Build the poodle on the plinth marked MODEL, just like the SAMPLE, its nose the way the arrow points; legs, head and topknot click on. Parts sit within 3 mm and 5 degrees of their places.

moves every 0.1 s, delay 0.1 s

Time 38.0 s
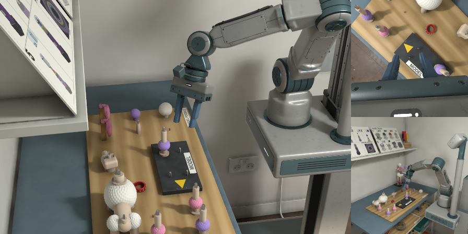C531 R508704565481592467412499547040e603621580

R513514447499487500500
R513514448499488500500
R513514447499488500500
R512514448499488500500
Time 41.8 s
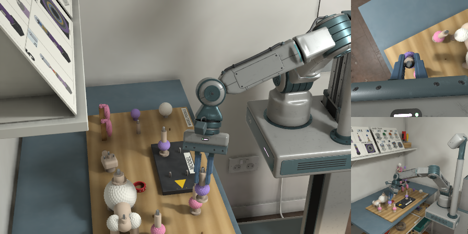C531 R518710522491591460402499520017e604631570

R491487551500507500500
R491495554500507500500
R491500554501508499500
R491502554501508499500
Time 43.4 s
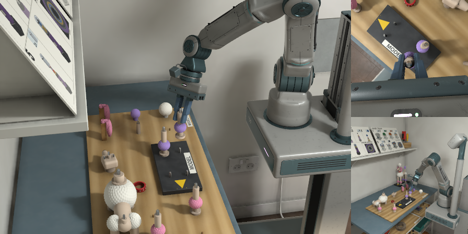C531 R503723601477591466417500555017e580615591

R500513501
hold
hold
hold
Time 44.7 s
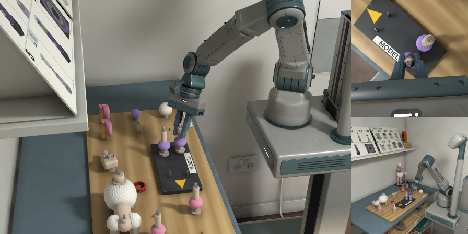C531 R504735601477591467417499556017e571621586

R500509500
R500512500
hold
R500512499
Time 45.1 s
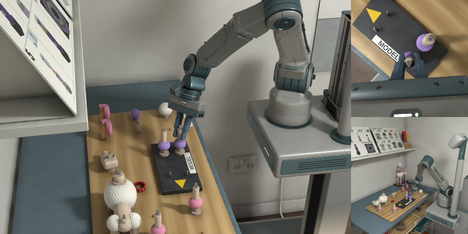C531 R504735602476591466417499556017e570621586

hold
hold
R500506500
R500501500500500500500
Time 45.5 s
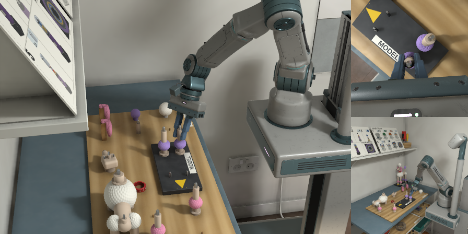C531 R504735601476591466417499556017e570621586

R500500500
R500500500500500500514
hold
hold
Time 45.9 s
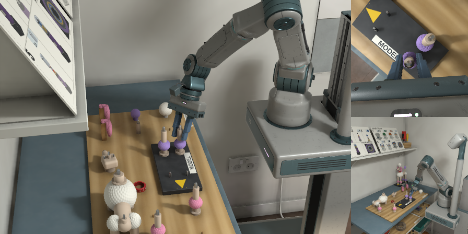C531 R503735602476591466417499556031e570621586

hold
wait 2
R502487502
R503474504
R505462507
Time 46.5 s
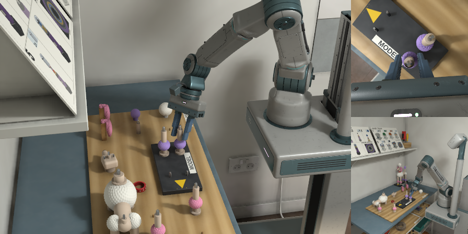C531 R504730602476591466417499556031e575618589

R506456508500499500509
R507451506500498500500
R507450502500497500500
R508454490501497500500e537501493
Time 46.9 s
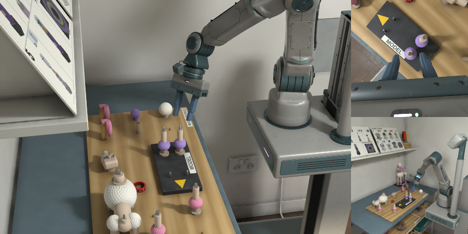C531 R507712605477591465416499554040e590610598

R509462476501497499500e535508481
R510477460500497499500e529512478
R508493452500497500500e522512480
R506506449500496500500e515512482
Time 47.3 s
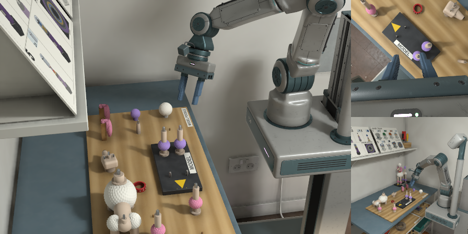C531 R511699590479591465413499550040e603615590

R506512448500496500500e510511484
R506514449499497500500e508512484
R506515450499497500500e507512483
R505515450499497500500e505513483
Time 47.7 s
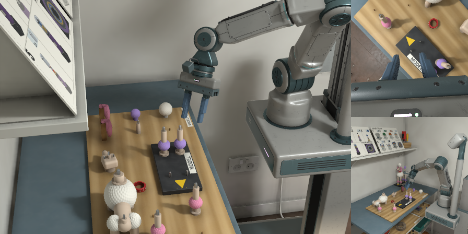C531 R513704571481591464411500546040e607620582

R505515450500497500500e505515482
R506515450500497500500e505516481
R505516451499497500500e503517481
R503522458499498500500
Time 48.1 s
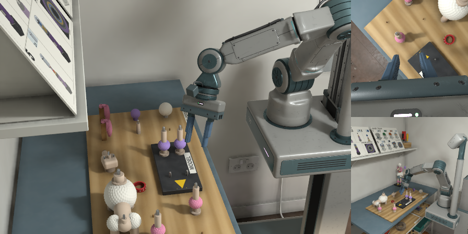C531 R516712547483591463409500542040e609627574

R501528468500498500500
R500528480
R498523490
R499513497
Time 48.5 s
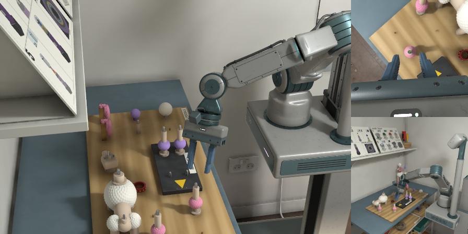C531 R516723538483591463408500540040e606634567

hold
R500500501
hold
hold
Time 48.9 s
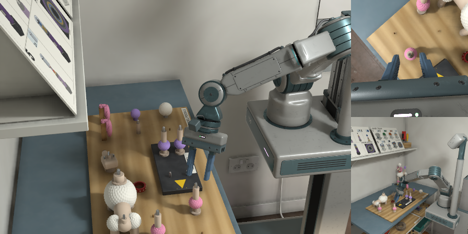C531 R516724538483591463408500540040e606634567

hold
R499509499499499501500
R498520497
R497528495
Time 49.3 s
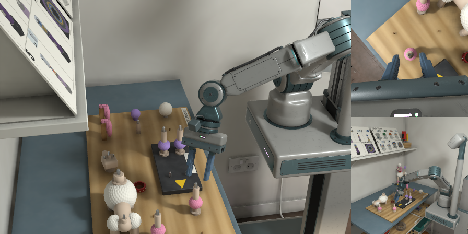C531 R516727537483591462408499539040e605636565

R497529494
R498524495
R498517497
R499509499
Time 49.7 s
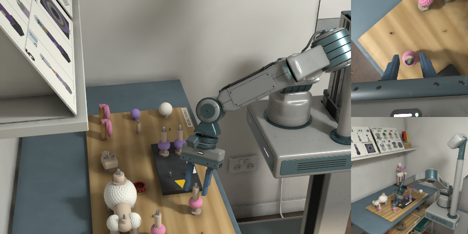C531 R515738535483591462408499539040e601641561

R500503500
hold
hold
hold
R500500500500500500460
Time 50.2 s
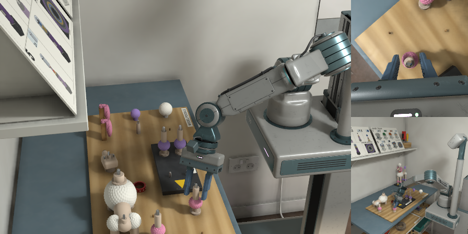C531 R515739535483591462408499539040e601642560

hold
hold
hold
R500498500
R500487500
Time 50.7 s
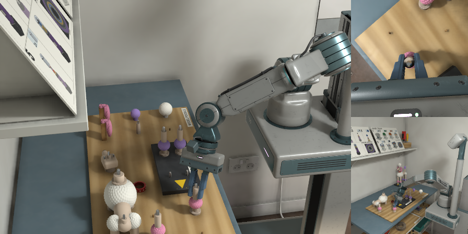C531 R515739535483591462408499539017e601642560

R499475501
R497464507500503500500
R493459514500505500500
R486464527500507499500
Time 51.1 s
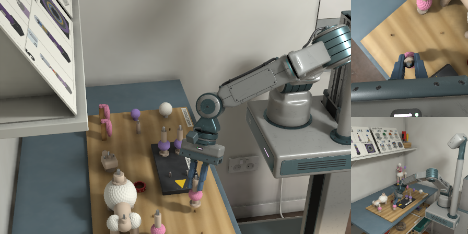C531 R514725537481591463410499543017e604635566

R480473538500508499500
R476480544500510500500
R477483545500511500500
R477487545501510500500
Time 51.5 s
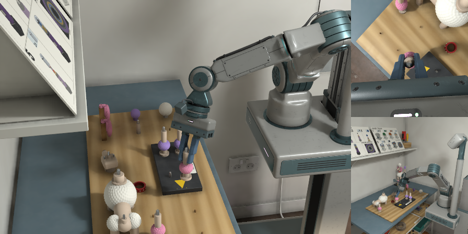C531 R506716552478591465415500553017e599629571

R477495543500509500500
R482511534500508500500
R488525522500507501500e482510491
R495528510
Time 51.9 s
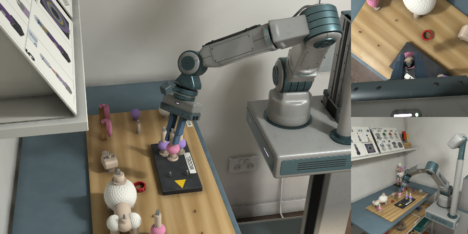C531 R497719569473591468423500564017e591629571

R498522503500502500500
R500512502
hold
hold
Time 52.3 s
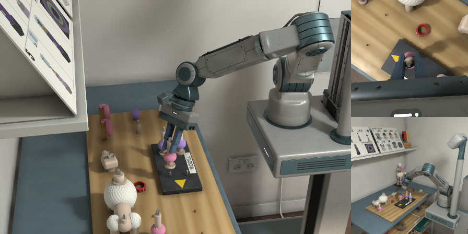C531 R496725570473591469425500566017e588632569

hold
R500507500
R500515500501500501500
R500517500
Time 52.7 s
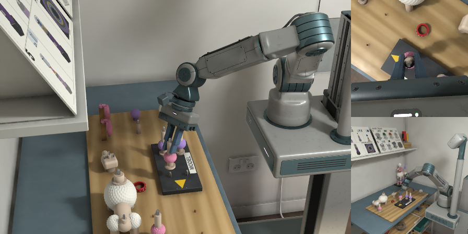C531 R496728570472591469425499566017e587633568

R500514500
R500512500
R500512500
R500511500
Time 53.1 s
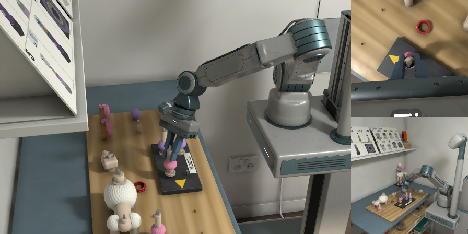C531 R496733570472591469425499566017e585636565

R500511501
R500512501
R500515500
R500516500
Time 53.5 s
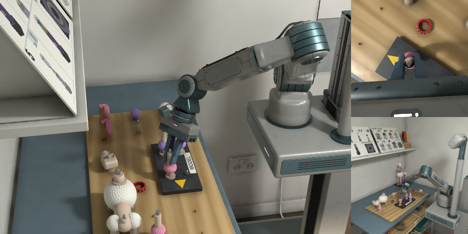C531 R496735570471590468425499566017e584637565

hold
hold
R500508500501500500500
R500501500
R500500500500500500500
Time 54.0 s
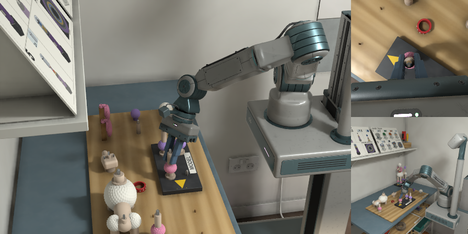C531 R496735570471590468425499566017e585636565

R500499500500500500514
hold
hold
hold
hold
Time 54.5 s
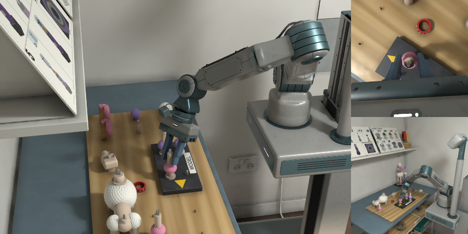C531 R496735570471590468425499566031e585636565

hold
R502488502
R504475504500499500500
R506462506500498500500
R507455507500496500509
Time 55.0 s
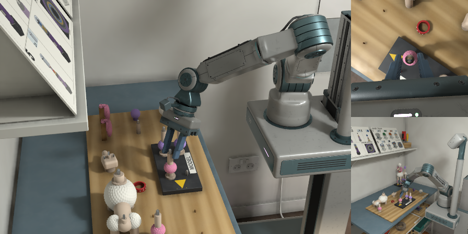C531 R498726571472590468424499565031e589631570

R507451506500495500500
R507450502500494500500e520483518
R504453490501493500500
R501458477501493499500
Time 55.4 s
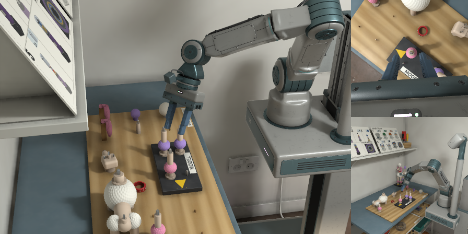C531 R500705571474590466418499558040e597623578

R497471463500492499500
R494485454500492500500
R492498448500492500500
R491505447499491500500
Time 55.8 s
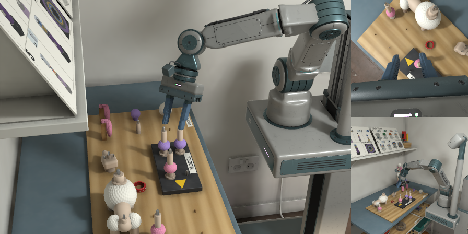C531 R499697553479591464412499548040e597625575

R490507449499491500500
R489508449499492500500
R490512449499492500500
R491516451499492501500
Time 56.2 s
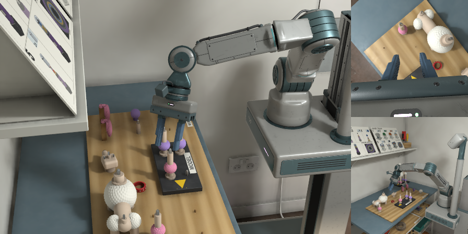C531 R495701531484591461407500537040e590633568

R491523456499493501500
R492531460498494501500
R493537469498494500500
R495538478499495500500
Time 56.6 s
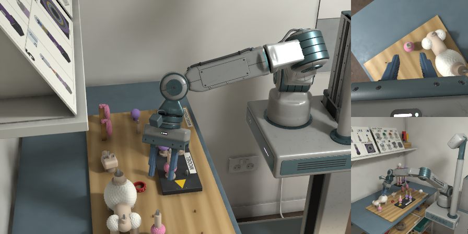C531 R492715513488590459404500526040e582643561

R497533487
R498526492499499501500
R499514497
hold
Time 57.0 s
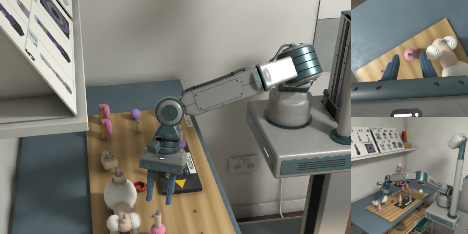C531 R491724510488590458403499525040e580649557

hold
R501500500
hold
hold
R499510498500499499500
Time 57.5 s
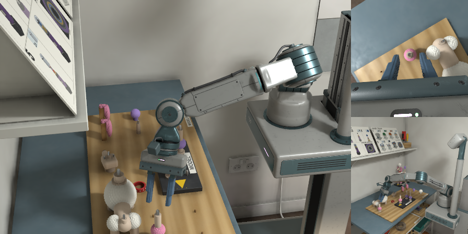C531 R491724510488590458403499525040e580649557

R499520496
R498529494
R498529494
R498525495
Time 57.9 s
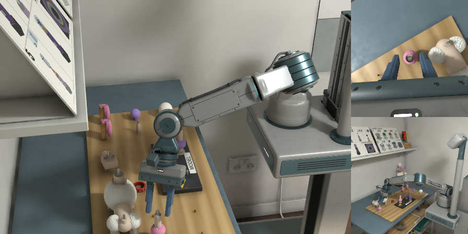C531 R490736508490590458403500524040e577655555

R499518496
R500509498
hold
hold
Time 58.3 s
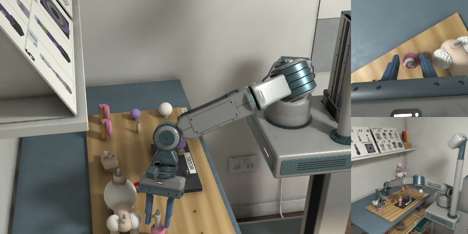C531 R490740507489590458403500524040e576657554

R500500501500500500460
hold
hold
hold
R500497500
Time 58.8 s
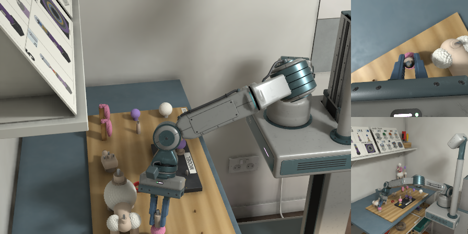C531 R490740507489590458403500524017e576657554

R500486500
R500473502
R503462510500502500500
R506459520501505500500
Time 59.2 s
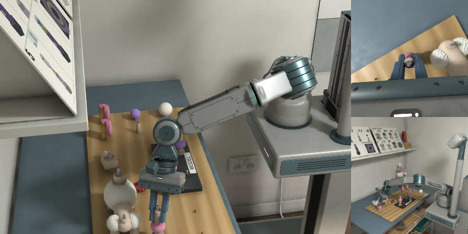C531 R490732507489590458403500525017e578652556

R511468535501507499500
R514480546501507499500
R515488552500508500500
R516489553501509500500
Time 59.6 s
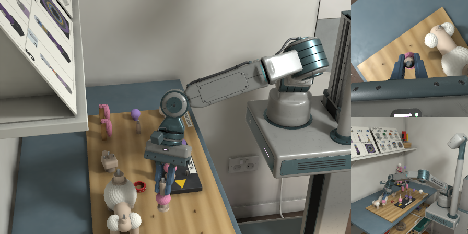C531 R495719526485590460406500535017e588640562

R517490554501510499500
R516490554501511499500
R515489553500510500500
R516490553500510500500
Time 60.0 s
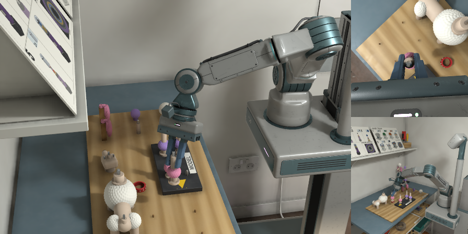C531 R501715545480590462412501548017e596630570

R516494553501509500500e517484517
R515500551501508500500e513488514
R512515540500507500500e503494507
R508529528500506500500
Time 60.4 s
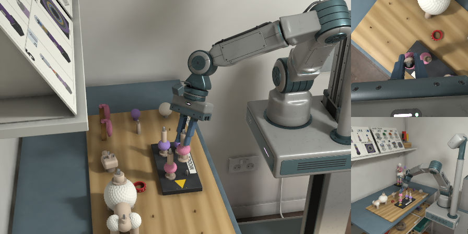C531 R508715568475590465419501559017e601624576

R503530514
R501524505501502500500
R500513501500501500500
hold
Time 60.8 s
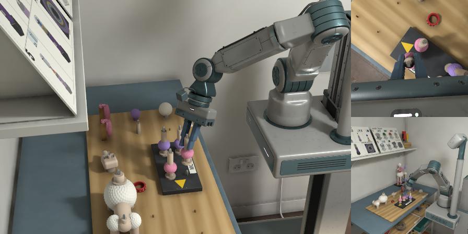C531 R509725572473590466422500562017e597627573

hold
hold
hold
R501508500
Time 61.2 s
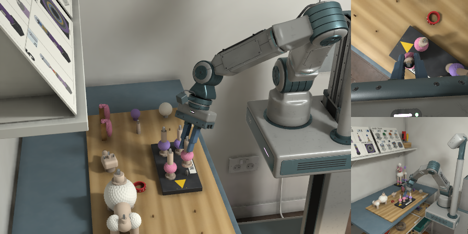C531 R509726572473590466422500562017e597626574

R501515500
R501516500500500501500
R500513500
R501511500
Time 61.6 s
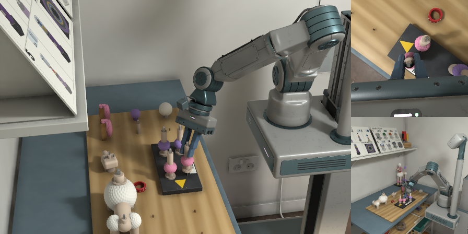C531 R509732572473590466422500562017e595629571

R500511500
R500511500
R500510500
R500510500
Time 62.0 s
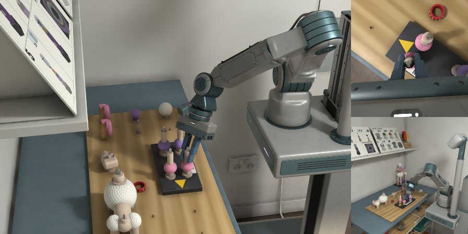C531 R509735572472590465422500562017e593631569

R500513500
R500514500
hold
hold
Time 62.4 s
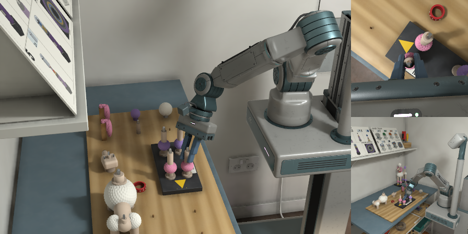C531 R509735572472589465422500562017e592631569

R500507500
R500501500500500500500
R500500500
R500500500500500500514
